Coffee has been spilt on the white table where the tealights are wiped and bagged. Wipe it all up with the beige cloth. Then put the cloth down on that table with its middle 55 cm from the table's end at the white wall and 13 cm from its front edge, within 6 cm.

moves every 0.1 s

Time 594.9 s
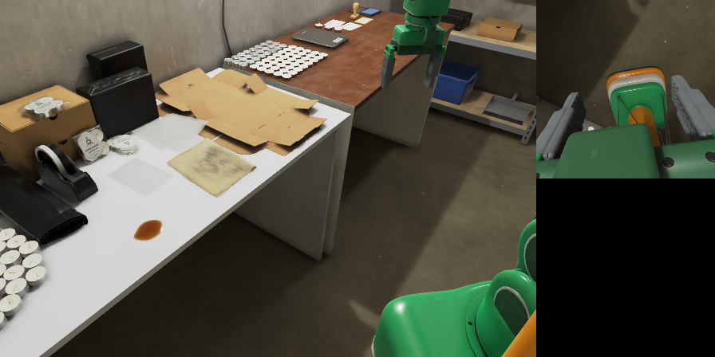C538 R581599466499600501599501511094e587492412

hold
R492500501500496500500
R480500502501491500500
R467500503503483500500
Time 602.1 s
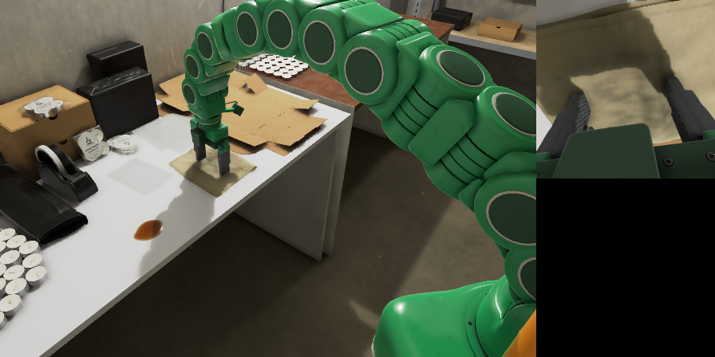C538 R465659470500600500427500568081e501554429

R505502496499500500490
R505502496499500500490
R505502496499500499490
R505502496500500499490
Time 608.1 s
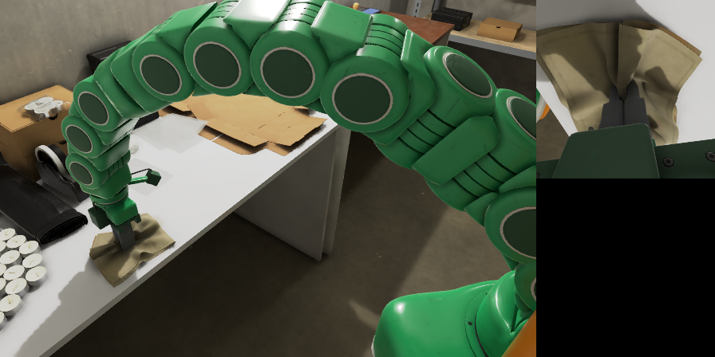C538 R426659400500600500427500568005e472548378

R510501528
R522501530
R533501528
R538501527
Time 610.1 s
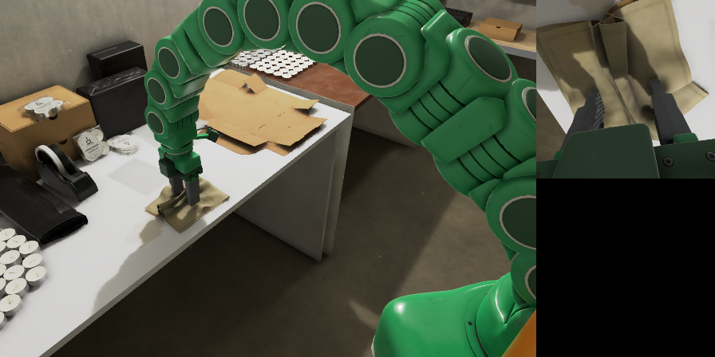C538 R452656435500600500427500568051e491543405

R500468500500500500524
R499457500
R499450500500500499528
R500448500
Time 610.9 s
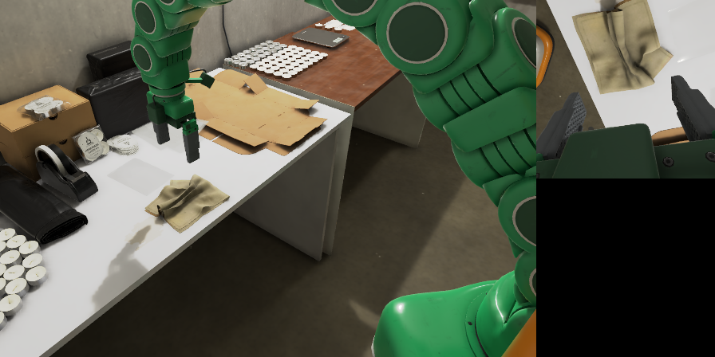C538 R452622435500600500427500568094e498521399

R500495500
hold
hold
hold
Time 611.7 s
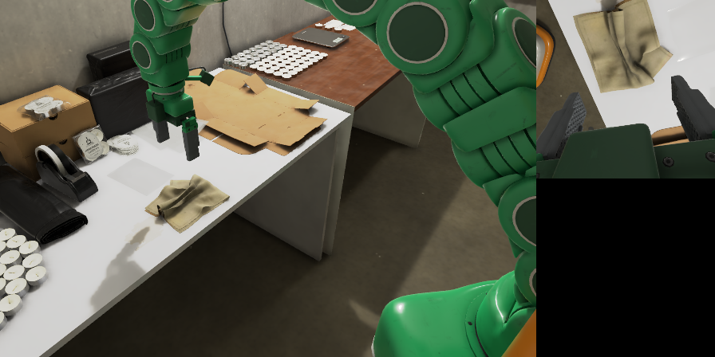C538 R452621435500600500427500568094e498521399

hold
hold
hold
hold
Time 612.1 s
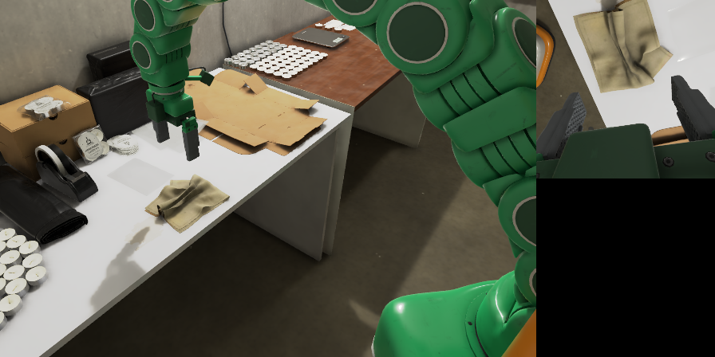C538 R452621435500600500427500568094e498521399

hold
hold
hold
hold
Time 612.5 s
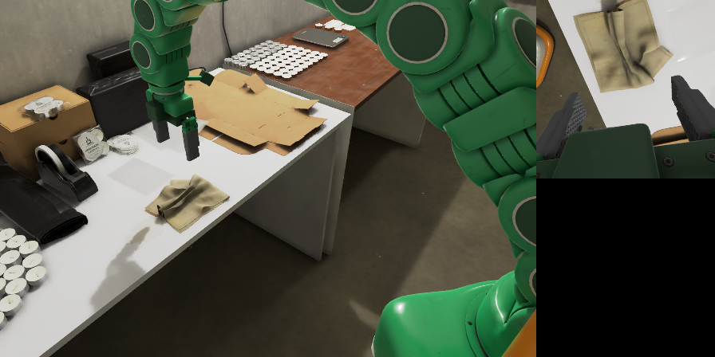C538 R452621435500600500427500568094e498521399

done
